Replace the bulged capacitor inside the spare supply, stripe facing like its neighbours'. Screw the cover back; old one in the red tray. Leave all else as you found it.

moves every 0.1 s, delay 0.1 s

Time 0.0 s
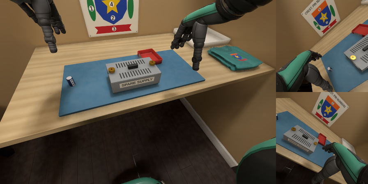C548 R536545326499600500473500596096t515488623i521606624m504606625r487607622l472604602e619508264 L447537331500600500527500404096t515512623i521394624m504394625r487393622l472396602e392521257 E484540

hold
B500496501
B500487503
B501474507
B501462510
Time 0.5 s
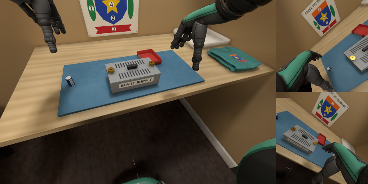C548 R537544327500600500473500596096t515488623i521606624m504606625r487607622l472604602e621508265 L448537331500600500527500404096t515512623i521394624m504394625r487393622l472396602e394521257 E484540

B501454512
B502450512
B502450513
L498500500 B501454512
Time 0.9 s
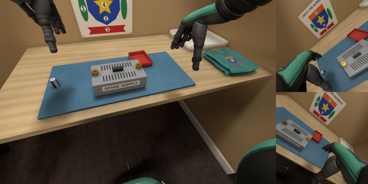C548 R536545326499600500473500596096t515488623i521606624m504606625r487607622l472604602e619508264 L447537331500600500527500404096t515512623i521394624m504394625r487393622l472396602e392521257 E484540

B501462510
B501472507
B501485504
hold
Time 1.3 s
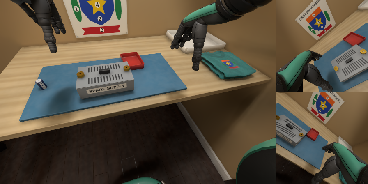C548 R536545326499600499473500596096t515488623i521606624m504606625r487607622l472604602e618508264 L447537331499600499527500404096t515512623i521394624m504394625r487393622l472396602e391521256 E484540

R495498498
hold
hold
hold
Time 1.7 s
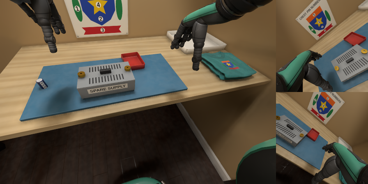C548 R536544326499600500473500596096t515488623i521606624m504606625r487607622l472604602e620508264 L447537331500600500527500404096t515512623i521394624m504394625r487393622l472396602e393521257 E484540

hold
hold
hold
hold
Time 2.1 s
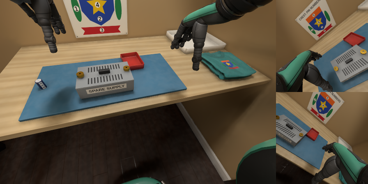C548 R536545326499600500473500596096t515488623i521606624m504606625r487607622l472604602e619508264 L447537331500600500527500404096t515512623i521394624m504394625r487393622l472396602e392521257 E484540

hold
E507496
E526485
E547473
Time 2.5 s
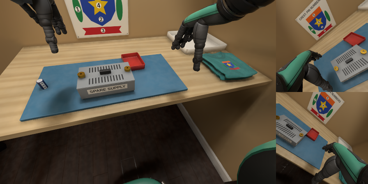C547 R539545325499600500476500597096t515488623i521606624m504606625r487607622l472604602e620509260 L451538332500600500524500403096t515512623i521394624m504394625r487393622l472396602e393521260 E486539

E553469
E540477
hold
hold
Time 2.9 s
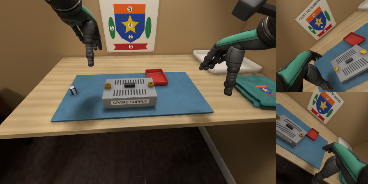C541 R556547316499600500494500600096t515488623i521606624m504606625r487607622l472604602e624511237 L470540338500600500506500400096t515512623i521394624m504394625r487393622l472396602e401524278 E497533

hold
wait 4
Lr500502500
Li501500500m501500500r500520501l501508504
Li502500500r501552487l503537506
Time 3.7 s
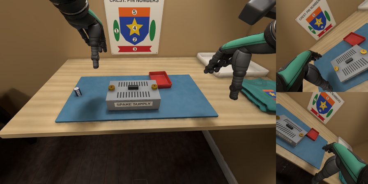C541 R557547315499600500495500600096t515488623i521606624m504606625r487607622l472604602e624511236 L471540339500600500505500400096t515512623i521394624m504394625r488399622l472397603e401524279 E497533

Li502500500m502500500r502562457l507561486
Lr502542447l506554457
Lr502514461l504527453
Lr501502487l501504472
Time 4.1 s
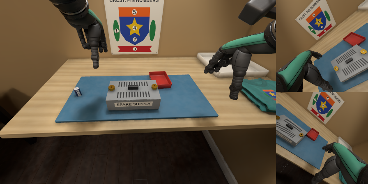C541 R557547315499600500495500600096t515488623i521606624m504606625r487607622l472604602e624511236 L471540339500600500505500400096t515512623i523394624m506394625r490460572l479462569e401524279 E497533

Lr500500498l500499491
Lr500500498
Rr500499500 Lr500499497
Ri501500500m501500500r500480501l501492504 Lr500500498l500500499
Ri502500500m502500500r501448487l503463506 Lr500500498
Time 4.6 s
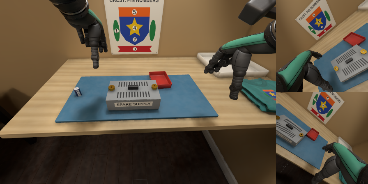C541 R557547315499600500495500600096t515488623i521606624m504606625r487606622l472604602e624511236 L471540339500600500505500400096t515512623i523394624m506394625r490460568l479461560e401524279 E497533

Ri502500500r502437457l507439486
Rr502458447l506446460
Rr502486460l505473455
Rr501499487l501496473
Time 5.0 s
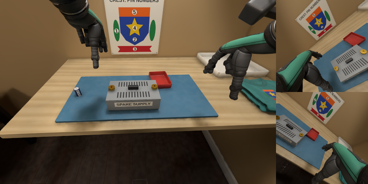C541 R557547315499600500495500600096t515488623i523606624m506606625r489540576l479539579e624511236 L471540339500600500505500400096t515512623i523394624m506394625r490460566l479461560e401524279 E497533

Rr500500498l500500491
Rr500500498
R501499500l500500498
R505499501500502501500
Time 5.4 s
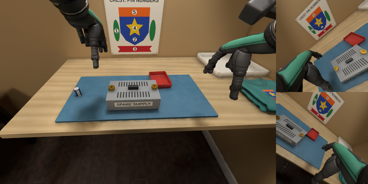C541 R557547315499600500495500600096t515488623i523606624m506606625r490540568l479538563e624511236 L471540339500600500505500400096t515512623i523394624m506394625r490460566l479461560e401524279 E497533

R510499503501504502500r500500498l500500498
R515498505501505503500r500500499l500500498e505513495
R519498506501507505500e505516494
R521500507501508506500e506522496
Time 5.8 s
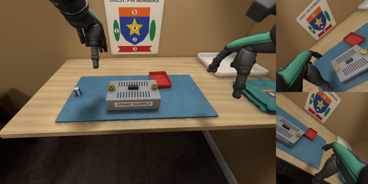C541 R562546317495600501501499600096t515488623i523606624m506606625r490540566l479539560e627517234 L471540339500600500505500400096t515512623i523394624m506394625r490460566l479461560e401524279 E497533

R521502508500508506500e507526499
R520504509500508506500e505529503
R516507511500507507500e504532506
R510509512499506507500e501533512
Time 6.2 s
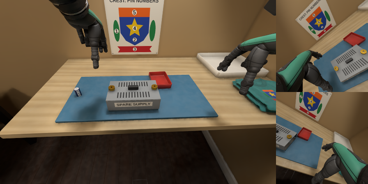C541 R570548321486599503513499599096t515488623i523606624m506606625r490540566l478539560e629530235 L471540339500600500505500400096t515512623i523394624m506394625r490460566l479461560e401524279 E497533

R503510513498504506500e499531518
R496513514497503506500e495530524
R487510516498501504500e492528530
R480509517498498502500e488524535
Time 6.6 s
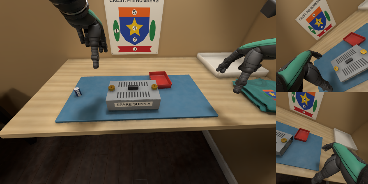C541 R570553327476597501519504598096t515488623i523606624m506606625r490540566l478539560e627543245 L471540339500600500505500400096t515512623i523394624m506394625r490460566l479461560e401524279 E497533

R473507517498497500500e485517538
R468504515498496498500e483510539
R466500513499495495500e481503539
R465497512500495493500e480497537
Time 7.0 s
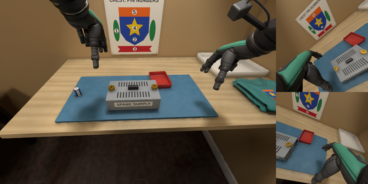C541 R559555333477597496514507599096t515488623i523606624m506606625r490540566l478539560e620548262 L471540338500600500505500400096t515512623i523394624m506394625r490460566l479461560e401524279 E497533

R466495510501495492500e480493533
R469495508502495492500e480490529
R473494506503496492500e482488524
R477494504503497492500e485488519
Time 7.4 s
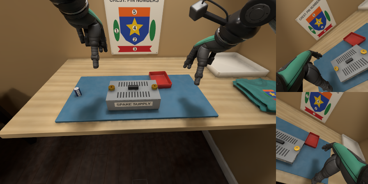C541 R545553338489599497507504600096t515488623i523606624m506606625r490540566l478539560e611544275 L471540339500600500505500400096t515512623i523394624m506394625r490460566l479461560e402524279 E497533

R482494503502498493500e486488516
R487495502502499494500e490491511
R492496501502499496500e493494507
R496498500
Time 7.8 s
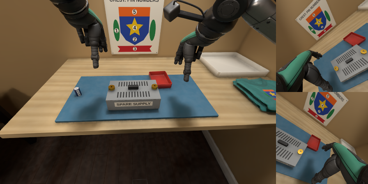C541 R538551339499600500505500600096t515488623i523606624m506606625r490540566l478539560e606540281 L471540339500600500505500400096t515512623i523394624m506394625r490460566l479461560e402524279 E497533

hold
R500500500
hold
hold
R494504502500508500500t500505501i500492501m500495500 L500503500500507500500t500495501i501508501m500505500
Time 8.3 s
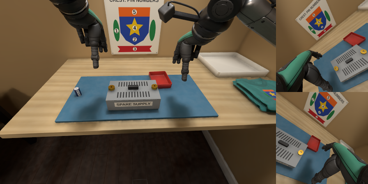C541 R538551339500600500504500600096t515488623i523606624m506606625r490540566l478539560e606540281 L471540339500600500505500400096t515512623i523394624m506394625r490460566l479461560e401524279 E497533

R488510504500516500500t500510501i500486501m500489500 L501507501500515500500t500490501i501514501m500511500
R482514506500522500500t500511501i501486501m500488500e479493517 L500512503500524500500t500489501i500514501m500512500
R479515506500525500500t500513500i501489500m500488500e475484518 L501515503500532500500t500487500i500512500m500512500
R479515507501527499500t500512500i500489500m500488500e470482519 L501517503500537499500t500488500i500511500m500512500
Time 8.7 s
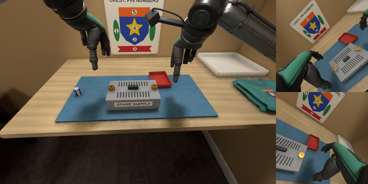C541 R532556341500600499529501596080t515498624i524591626m506595625r490540566l478539560e597537288 L472544339499600499478499402080t515502624i524409626m506405625r490460566l479461560e397529276 E497533

R479516507501527499500t500513500i500489500m500488500e468483518 L501518503501539499500t500487500i500511500m500512500
R480517507501527500500t500513500i500489500m500488500e467484516 L501519504501539499500t500487500i500511500m500512500
R481516507500527500500t500511500i500495500m500489500e465483514 L502518504500539500500t500489500i500505500m500511500
R483513506500523500500t500503500i500495500m501495500e470485510 L502518504500540500500t500497500i500504500m500505500
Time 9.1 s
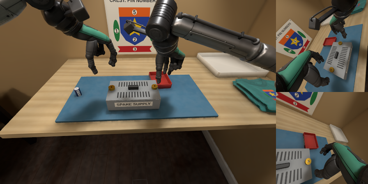C541 R524563344500600500564500576050t515514624i524578626m506580625r490540566l478539560e583530295 L472552341500600500429499430050t515486624i524423626m506420625r490460566l479461560e396536275 E497533

R487509504501517500500t500502500m501496500e477487506 L502519504501540500500t500498500i500502500m500504500
R493505502501509500500t500502500e487492503 L502519504501540500500t500499500i500503500
R498501501500503501500t501514498i499493499m500493498r500500498l501501498 L502518504501539500500t501487498i499508499m500507498r500500498l500499498
Rt500501500i500499500m500499500r499500500l501500500 L502517504500537500500t500499500i500501500m500501500r499500500l500499500
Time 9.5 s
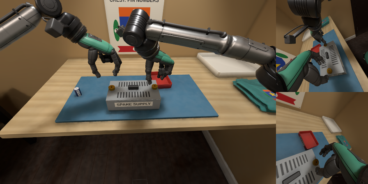C541 R519567346501600500579499561041t515518624i524574626m507575625r490540566l478539560e577526297 L473560342500600500402500482042t515482624i524426626m506426625r490460566l479461560e403542281 E497533

R501499500500500500500t500499500i500501500m500501500r500500501 L502515504500534500500t500501500i500498500m500499500r500500501
Rr500500501l500500501 L501512502501526500500r500500501l500500501
Ri500502500 L500507501501517500500
L500503500
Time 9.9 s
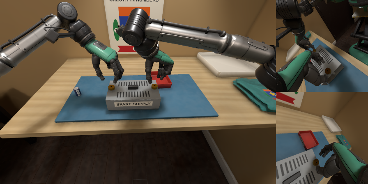C541 R519567346500600500579500561039t515520624i524574625m507574625r490540566l479539560e576526297 L474566343501600500403501526040t515481624i524426625m506426625r490460566l478460559e411543286 E497533

L500501500500502501500
L500500500
hold
hold
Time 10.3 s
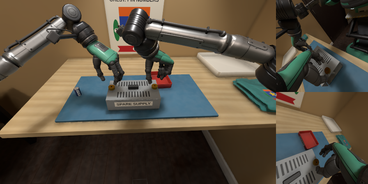C541 R519567346500600500579500561040t515520624i524574625m507574625r490540566l479539560e576526297 L474567344500600500405500530040t515481624i524425625m506426625r490460566l478460560e412543287 E497533

hold
hold
R499506500500503500500t500502500i500499500m500499500e498498500 L500501500500505500500t500497500i500502500m500501500
R498512500500506500500t501511498i500494499m499495499r500500498l500500498e495494500 L500503500500512500500t501487498i500506499m500505499r500500498l501500499
R498514500500506500500t500503500i500498500m500499500r500500499l501500500e494492500 L500505500500521500500t500497500i500502500m500501500r500500499l501500500
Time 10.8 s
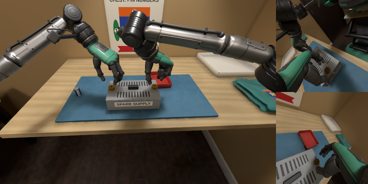C541 R519570346500600500582500557035t516523624i524573625m507573625r490540566l479539559e575525297 L474568344500600500407500538035t516477624i524428625m506427625r490460566l478460559e414543288 E497533

R498514501500505500500t500511498i500494499m500494499r500500498l500500499e495494500 L500507500500528500500t500488498i499507499m500506499r500500498l501500499
R499513501t499495501i500501500m500501501r500500501l500500501e497496500 L500509501501531500500t499505501i500499500m500499501r500500501l500500501
R500510500e500496499 L500509501501530500500e526486511
R500506499e501498499 L500508500500524501500e520483507
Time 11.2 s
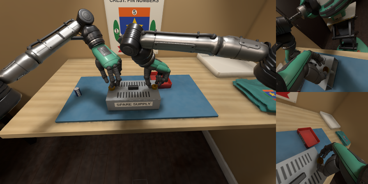C541 R518575346500600500584500554031t515524624i524570625m506571625r490540566l478539559e574523297 L474572344501600500432501573031t515475624i523430625m506429625r490460566l479461559e425540292 E497533

L500508500500515501500e513489503
L500510499500507500500e505498501
L499510500
L499506500
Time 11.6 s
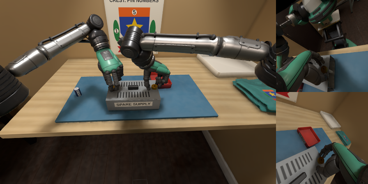C541 R518576346500600500584500554035t515522624i524571625m506572625r490540566l478539560e574523297 L474576344500600500443500582035t515478624i524429625m506428625r490460566l479460560e428538293 E497533

hold
hold
hold
L500500500
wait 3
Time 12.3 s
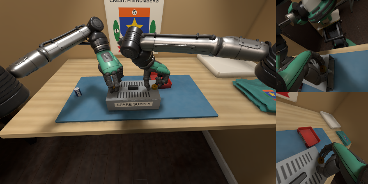C541 R518576346500600500584500554035t515522624i524571625m506572625r490540566l478539560e574523297 L473576344500600500443500582035t515478624i524429625m506428625r490460566l479460560e428538293 E497533

L500501499
L500502499
L500504500
L500504500
L500500500
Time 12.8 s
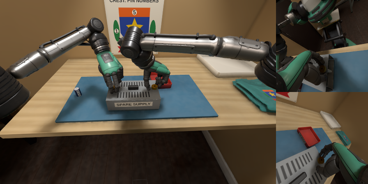C541 R518576346500600500584500554035t515522624i524571625m506572625r490540566l478539560e574523297 L474577344500600500443500582035t515478624i524429625m506428625r490460566l479460560e428538293 E497533

Li500499501
hold
hold
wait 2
R500500500 L500500500
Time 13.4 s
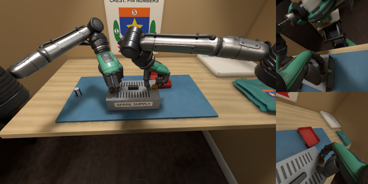C541 R518576346500600500584500554035t515522624i524571625m506572625r490540566l478539560e574523297 L473577344500600500443501582035t515478624i523429626m506428625r490460566l479460560e428538293 E497533

R500502500
R500504500e500496499 Li501498500
R500504500e499494499
R500500500e500505501
Re501506501 Li499500500
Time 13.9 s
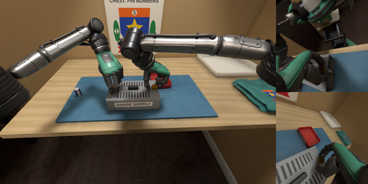C541 R518576346500600500584500554035t515522624i524571625m506572625r490540566l478539560e574523297 L474577344500600500443500582036t515478624i524428625m506428625r490460566l479460560e428538294 E497533

hold
hold
R500500499 Li500501500
hold
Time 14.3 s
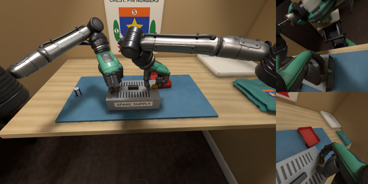C541 R518576346500600500584500554035t515521624i524571625m506572625r490540566l478539560e574523297 L473577344500600500443500582036t515478624i523427626m506428625r490460566l479460560e428538293 E497533

R500499500t500505501i500496501m500495500 L500499500t500495500i500506500m500505500
R500498500t500505500i500491500 L501498500
R501498499t500506500i500496500m500494500e501493498 L501498501i500506500m500505500
R502498499501500500500t500506500i500495500m500497500e500490498 L502498501t500496500i500506500m500505500
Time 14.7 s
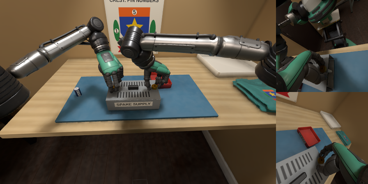C541 R518576346500600499584500554026t515526625i524565625m506568626r490540566l478539560e574522297 L474576344500600500443500582026t515474624i523433626m506432626r490460566l479460560e429538293 E497533

R502497499t500505500i500499500m500500499e501492498 L502498501t500496500m500505500
Rt500501500m500498499 Lt500496500i500501499
R500499501500499500500t500505498i499497499m500496499r500500499l500500499 L500499501501499500500t500498499i500503499m500502499
R500500500500496500500t501511496i499493498m500492498r500500497l501500497e503496498 L500500500500496500500t501493498i499508498m500504498r500500498l500500498
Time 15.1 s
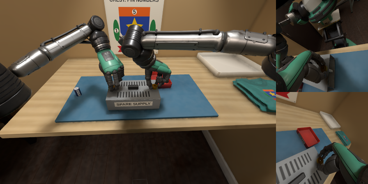C541 R519575346500600500584500554021t515529624i524565626m506566625r490540566l478539559e574520296 L474576345500600500442500582021t515471624i524434626m506436626r490460566l479460560e429538293 E497533

R500500500500488500500t501513496e508488495 L500500500500488500500t501490497i499509498m500506497r500500497
R501500500500474500500t501509497i499496498m500495498r500500497l501501497 L499500500500474500500t501489497i498509498l501500497
R501500500499461500500t500512497i499494499m500493498r500500497l501501497 L499500499500461500500t501487496i498510497m500506497r500500497
R501500501499451500500t500514496i499493498 L499499499500451500500t503486496r500500497l501499498
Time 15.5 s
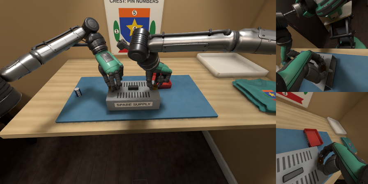C541 R519576346500600500560500580019t517530624i523563625m506564625r490540562l479540556e582517293 L474576345499600500418499557018t514470624i524436626m506437625r490460563l479460557e419541290 E497533

R501500501500446500500t499516495m500493497r500500497l500500498 L499499499500446499500l501500498e448505473
R501500500500444500500m500494498r500500497l500500498 L499500499499444499500r500500497l500500498
R501500500499445500500l500500498e538511478 L500500499499444499500l500500498
R501501501499446500500r500501498l500501498 L500500499500446499500
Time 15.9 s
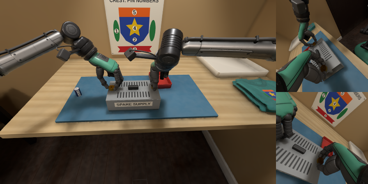C541 R519575346501600499483501599018t516530624i524562625m506564625r490540559l479540553e600521284 L474576345499600499402499480018t514470624i524436626m506437624r490460560l479460554e399541279 E497533

R501501501500448500500 L500500498500449499500m500506498r500499497l500499498
R501501501500450501500 L500500498500451499500
R501501501499452501500r499501499l500501499 L501501499500452500500
R501501501499453501500e496512506 L501501499500453500500t505486496r500499499l500499498
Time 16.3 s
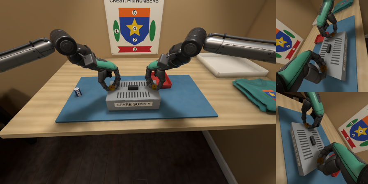C541 R519575346501600500421501562018t516530624i524563625m506564625r490541557l478541552e605527281 L474576345500600500441500419018t513470624i524436626m506437625r490459557l478459552e393538273 E497533

R500501501499453501500 L501501499500453500500
R500500501499451500500t499516495m499493497r500501499e478511519 L501501499499451500500
R500500501499447500500 L501501500499447501500i498510497r499499499
R499500501499444501500 L501501500500445501500
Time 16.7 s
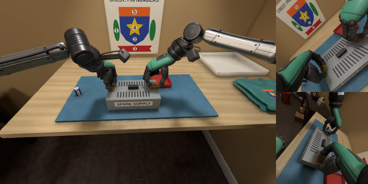C541 R519575346501600501400501494018t516530624i524563625m506563625r490542556l478542551e597532288 L474575344501600499510499401018t514470624i524436626m506437624r490458556l478458551e401535280 E497533

R499500501498443501500e448505528 L501501500500444501500
R499500501498444500500 L501502500499445501500e546484525
R498499501499447500500t498516495r500501500 L501502500499447501500e545470519
R498499500499461500500t498509498i500497499m500496499 L500501500500460501500t502492498i499506498m500503499e535469511
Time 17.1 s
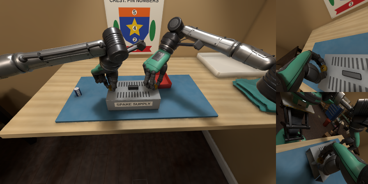C541 R519575347500600501436500424018t517530624i524563625m506564625r490542556l478542551e575533298 L475576344501600500579499438018t515470624i524436625m506437624r490458556l478458551e418528289 E497533

Rt500501500i500499500m500499500r500499500 L500501500500483501500t500499500i500501500m500501500e516480503
R498499500500506499500t500499500i500501500m500501500r500499500 L500501500499506501500t500501500i500499500m500499500e499483496
R499500500500525499500t500498500i500501500m500502500 L500501500499525500500t500501500i500498500m500498500
R500500499500539500500t499498500i500502500m500502500 L500501500500539500500t500502500i500498500m500497500
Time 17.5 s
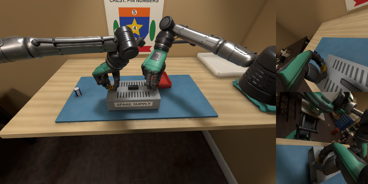C541 R519575347501600500434501425022t517528624i524565625m506565625r490542556l478542551e575533298 L475576344500600500578500437022t514472624i524434626m506436625r490458556l478458551e419521288 E497533

R500500499500549500500t500498500i500502500m500503500e552501481 L500500499500549500500t500502500i500497500m500497500
R500500499501554500500t500497500i499504500m500503500 L500499499500554500500t500505500i500495500m500495500r500502502l500501501
R500500499501556500500i499503500e548493473 L499499499501556500500r500502506l501502505
R500499499501555501500i500502500m500502500r500499502l500499501 L499499499501555499500m500497501l500501504
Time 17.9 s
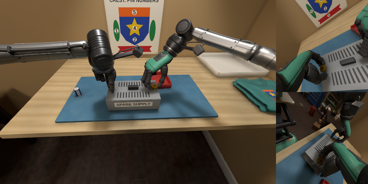C541 R519576346502600500400502492028t516525624i523568625m506568625r490542556l478542551e596532289 L474576344499600499511499401031t514476624i524430626m506431625r490460558l478459552e401524279 E497533

R500499500501553501500t499499500i500501500r500497503l501497503 L499498499501552499500l501502504
R500500500501550501500t499499500i500501500m500502500r500499506l501498505e520481481 L499499501501549499500r500500502l501501504
R500500500501547501500i500501500l500499503 L499499502500546499500i500501500r500500502l501501504
R500499500501546501500t499499500i500501500m501501500r500500503l500500502 L499499501500545499500r500500502
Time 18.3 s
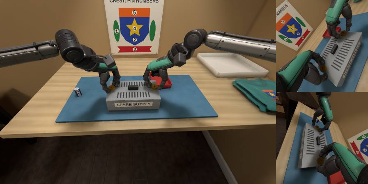C541 R519576346501600500421500561031t516524624i523569625m506570625r490540562l479539555e605525281 L474576344499600500442499419033t514477624i524429626m506429625r490460563l479461558e393529272 E497533

R500499500501547500500r500500502l500500502 L499499501500546499500r500500502
R500499501501548500500r500500502e488494508 L500499501501548500500r500500502l500500501e504509504
R500499501501551500500r500500502 L500499501501550500500r500500502e520514520
R500500501500554500500r500500502l500500502 L500499502500553500500
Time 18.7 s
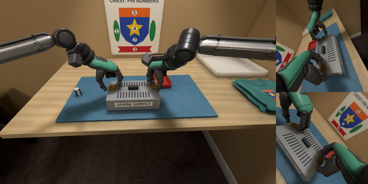C541 R519575346500600500479500598032t515523624i524570625m507571625r490540564l478539557e601521283 L474575345499600501403500476032t514477624i524430626m506430626r490460565l479461559e397534277 E497533

R499499501501556500500r500500502 L500501501500555500500
R499499500501557500500e453486522 L500500501501556500500e547500530
R499499499500556499500t500504500i500496500m500496500l501500501 L501500501501555501500t501496501i500505500m500505500
R500498499500552499500t500505500e452494517 L501499500501553501500i500506500
